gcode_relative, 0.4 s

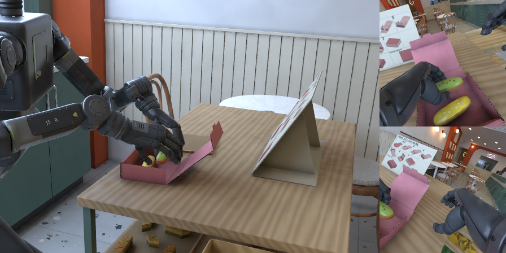R 447 -278 989, 34 32 -88, 94 -10 32, 60, tips 15 9 124, 21 84 125, 4 84 125, -13 85 122, -27 87 109. L 449 -83 926, -3 -42 -91, -97 24 -8, 31, tips 14 -23 124, 21 -68 125, 4 -70 125, -13 -69 122, -27 -67 110. Base. Camera 484 -1374 1443, 3 95 -32, 100 -2 4

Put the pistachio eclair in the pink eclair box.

T1 G91 G1 X0.0 Y-0.3 Z-0.1 A0.0 B0.0 C0.0 S60.1
T2 G91 G1 X-0.7 Y0.1 Z-30.2 A-0.3 B-0.1 C0.6 S15.8
